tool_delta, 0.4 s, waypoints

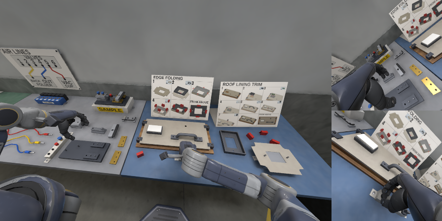R 87 568 259, 0 100 0, 10 0 99, 11, tips 15 32 125, 24 59 126, 6 59 126, -10 40 65, -22 39 59. L -384 397 296, 0 100 0, -12 0 -99, 61, tips 15 -9 124, 24 -84 125, 7 -84 125, -10 -41 66, -21 -39 59. Base. Head 7 43. Camera 596, 0 68 73, 100 0 0

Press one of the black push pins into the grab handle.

R500500481500500500489t501512497i498492498m499493497r500500496l501501496 L500500500500500500499t500500500i500500500m500499500r500500499l501500499 B500500500 E499500
